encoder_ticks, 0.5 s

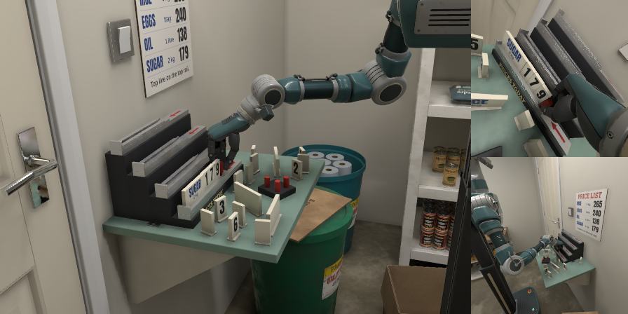R joints 9 28 -32 102 18 -51 13, 508 -82 868, 12 3 -99, 90 41 13, 2, tips 16 34 124, 16 58 126, 6 45 63, -10 43 56, -22 42 51. Torso joints 844. Base. Camera 128 951 1331, 29 -88 -37, -95 -30 -4
2149,2366,1679,3210,2256,1472,2190,2,16,34,124,16,58,126,6,45,63,-10,43,56,-22,42,51,844,0,0,2048

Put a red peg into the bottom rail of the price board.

2152,2364,1677,3193,2259,1485,2185,0,18,52,118,19,40,119,6,44,63,-10,43,56,-21,42,51,844,0,0,2048
